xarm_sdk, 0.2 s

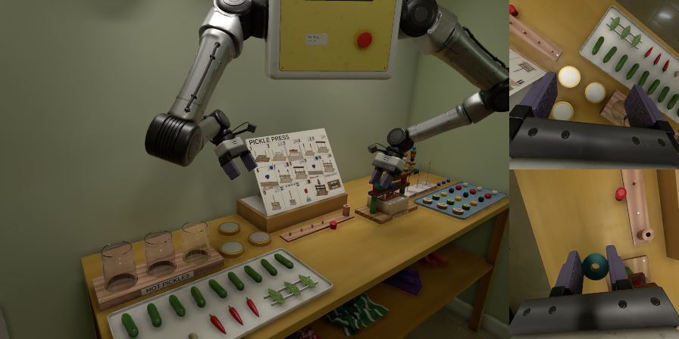R 201 -288 187, -22 44 -87, 89 46 1, 34. L 93 214 279, -35 -51 -79, -84 55 2, 94. Base. Camera -874 232 594, 95 -5 -31, -5 -100 0
right.set_servo_cartesian([201.1, -287.8, 187.2, 179.7, -29.7, 117.5])
right.set_gripper_position(308)
left.set_servo_cartesian([92.5, 213.9, 279.4, 178.6, -38.0, -122.5])
left.set_gripper_position(850)
base.move(0.0, 0.0, 0.0)

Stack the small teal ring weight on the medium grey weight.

right.set_servo_cartesian([222.5, -303.7, 231.1, 180.0, -30.1, 125.8])
right.set_gripper_position(0)
left.set_servo_cartesian([92.6, 213.9, 279.5, 178.5, -38.0, -122.5])
base.move(-0.1, 0.1, 0.0)
